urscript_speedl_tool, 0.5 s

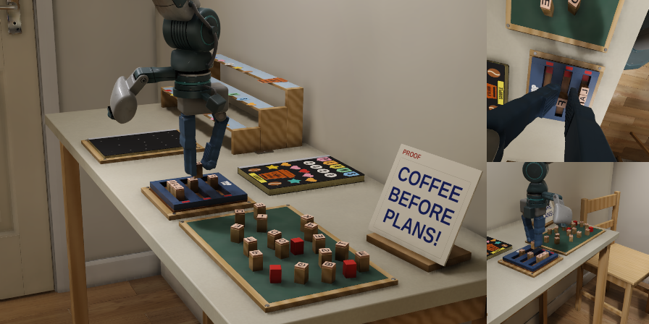R -87 441 1379, 0 100 0, -94 0 -34, 15. Camera 502, 0 30 95, 100 0 0

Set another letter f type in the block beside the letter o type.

speedl(in_tool([-0.007, 0.003, 0.010, 0.00, 0.00, -0.09]), a=5)
rq_move(224)
